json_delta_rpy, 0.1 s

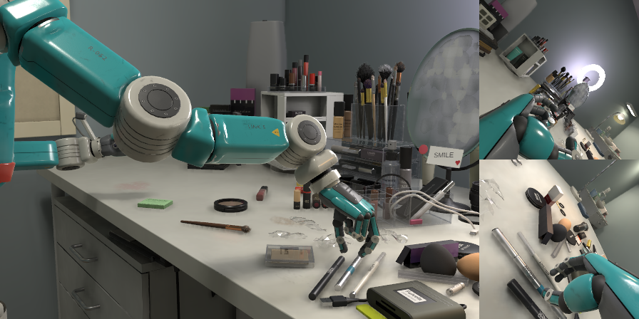R 346 -469 776, 0 0 -100, 28 -96 0, 15, tips 9 18 82, 16 43 83, 3 43 83, -6 28 39, -14 27 36. L 383 38 891, 0 -96 28, -100 1 0, 24, tips 10 -7 72, 10 -54 73, 4 -29 49, -7 -26 43, -14 -26 39. Camera -259 -785 1008, 75 64 -16, 65 -76 0

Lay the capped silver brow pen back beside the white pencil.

{"right": {"position": {"x": -7.2, "y": -1.8, "z": 6.4}, "little": {"little_x": -1.1, "little_y": 1.0, "little_z": 0.5}}, "left": {"grip": 0.39}}
